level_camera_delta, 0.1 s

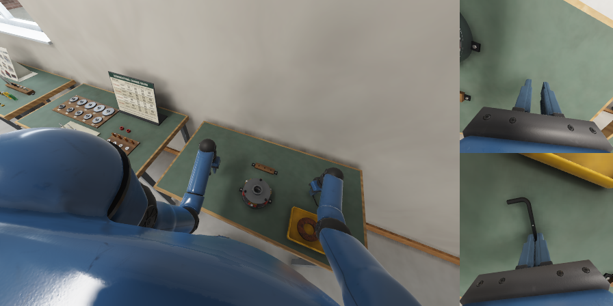R 485 872 328, 0 100 0, -99 0 -10, 6. L -102 782 428, 0 100 0, -98 0 20, 22. Base. Camera 1759, 0 82 58, 100 0 0

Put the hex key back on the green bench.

R500511500500500500494 L500500500500500500500 B500500500
